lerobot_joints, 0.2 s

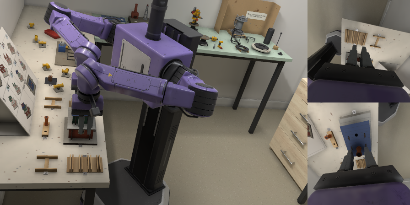R joints 108 12 85 100 -40 -104 57, 392 55 153, 0 -1 -100, -89 46 0, 34. L joints 122 53 69 106 -36 -109 -33, 481 225 183, 0 0 -100, 89 -46 0, 15. Torso joints 675. Base. Camera 949 954 863, -61 -59 -53, -76 62 19
{"right_j1.pos": 107.8, "right_j2.pos": 11.8, "right_j3.pos": 85.1, "right_j4.pos": 100.3, "right_j5.pos": -40.2, "right_j6.pos": -104.2, "right_j7.pos": 57.4, "right_grip.pos": 37, "left_j1.pos": 121.9, "left_j2.pos": 53.2, "left_j3.pos": 68.5, "left_j4.pos": 106.2, "left_j5.pos": -35.8, "left_j6.pos": -108.7, "left_j7.pos": -33.3, "left_grip.pos": 16, "t1.pos": 675.1, "forward.pos": 0.0, "left.pos": 0.0, "turn_left.pos": 0.0}

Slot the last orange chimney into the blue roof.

{"right_j1.pos": 108.4, "right_j2.pos": 11.8, "right_j3.pos": 85.3, "right_j4.pos": 100.0, "right_j5.pos": -39.4, "right_j6.pos": -104.5, "right_j7.pos": 57.4, "right_grip.pos": 37, "left_j1.pos": 121.9, "left_j2.pos": 53.2, "left_j3.pos": 68.5, "left_j4.pos": 106.2, "left_j5.pos": -35.8, "left_j6.pos": -108.7, "left_j7.pos": -33.3, "left_grip.pos": 16, "t1.pos": 675.2, "forward.pos": 0.0, "left.pos": 0.0, "turn_left.pos": 0.0}
